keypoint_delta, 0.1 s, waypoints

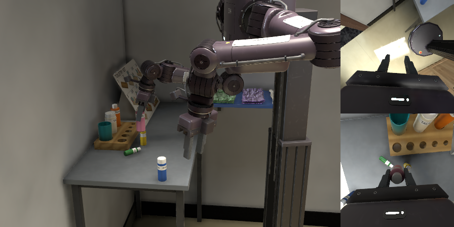R -141 539 1558, -26 97 4, 15 0 99, 36. L 55 456 1005, -12 98 12, 71 0 70, 41. Base. Camera 688, -1 32 95, 100 2 0

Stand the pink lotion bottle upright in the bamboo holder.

R461499504498500506497500494 L500500500500500500501500499 B500500500
